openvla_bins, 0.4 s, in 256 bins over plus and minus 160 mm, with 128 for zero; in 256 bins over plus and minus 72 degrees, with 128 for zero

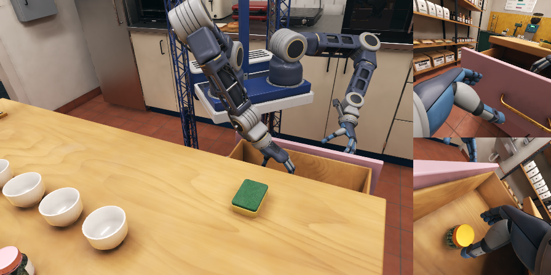R 233 110 961, 6 83 56, 91 18 -37, 75, tips 13 -6 104, 18 82 106, 4 82 106, -11 81 102. L 457 39 1041, -75 66 2, -41 -49 77, 81, tips 13 10 103, 18 -89 104, 4 -90 105, -10 -90 102. Camera 1456, -7 -83 -56

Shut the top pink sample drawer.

121 70 89 128 128 128 231 128 129 128 128 128 128 128 128 128 128 128 128 115 142 109 128 128 128 255 128 128 128 128 128 128 128 128 128 128 128 128
